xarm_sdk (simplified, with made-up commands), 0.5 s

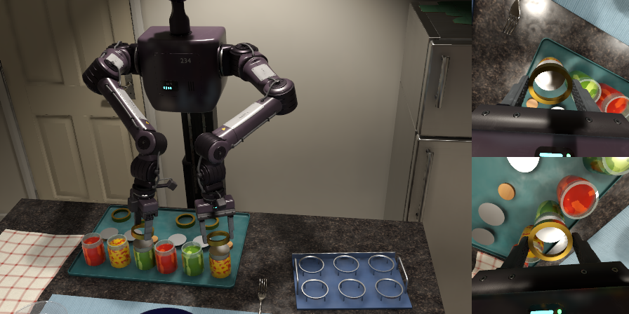R 587 -25 140, 12 -13 -98, 76 65 0, 69. L 594 211 138, 17 7 -98, 37 -93 0, 69. Base. Camera 1780 501 1101, -85 -16 -49, -16 99 -4
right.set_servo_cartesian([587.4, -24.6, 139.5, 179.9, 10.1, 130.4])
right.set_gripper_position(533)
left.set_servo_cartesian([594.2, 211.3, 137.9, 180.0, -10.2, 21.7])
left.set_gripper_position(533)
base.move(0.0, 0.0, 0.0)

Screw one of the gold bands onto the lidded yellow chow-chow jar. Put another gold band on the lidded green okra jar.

right.set_servo_cartesian([588.4, -25.3, 109.8, 180.0, 10.1, 130.4])
right.set_gripper_position(464)
left.set_servo_cartesian([596.1, 212.3, 108.8, 180.1, -10.0, 22.2])
left.set_gripper_position(462)
base.move(0.1, 0.0, 0.0)
